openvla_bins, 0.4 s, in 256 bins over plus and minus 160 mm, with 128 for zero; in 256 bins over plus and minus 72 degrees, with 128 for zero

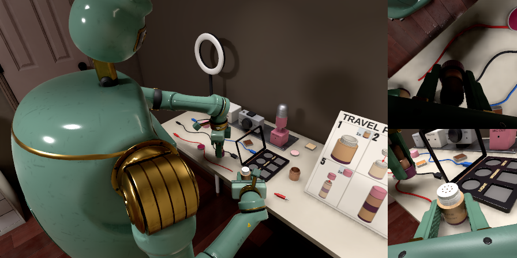R 193 174 930, 9 -31 95, 99 -3 -11, 37. L 106 91 1014, 10 83 55, 20 -56 80, 37. Base. Camera 704, -9 -83 -56

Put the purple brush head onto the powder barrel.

128 128 128 128 128 128 0 124 119 72 126 114 119 62 128 128 128
